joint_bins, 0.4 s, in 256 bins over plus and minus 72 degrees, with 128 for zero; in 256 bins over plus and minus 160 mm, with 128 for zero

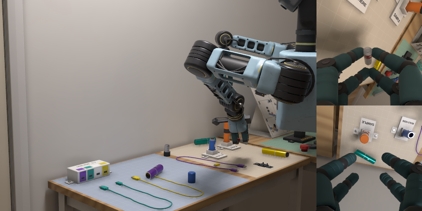R joints 124 84 -110 107 -83 103 123, 405 -419 240, 0 0 -100, 17 99 0, 37, tips 19 -27 131, 19 27 131, -19 25 131, -19 -26 131. L joints 104 -9 -119 101 -101 18 40, 282 -236 93, -6 -65 -76, 16 -75 64, 7, tips 19 10 130, 19 -14 130, -19 -5 130, -19 5 130. Torso joints 662. Base. Camera -50 1586 536, 34 -92 -17, -94 -35 1

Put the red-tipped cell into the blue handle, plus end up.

128 128 128 128 128 128 128 84 128 128 128 128 128 128 128 128 128 128 128 128 135 126 123 120 109 120 83 0 128 127 127 128 129 127 128 130 126 128 126 126 128 128 128 128
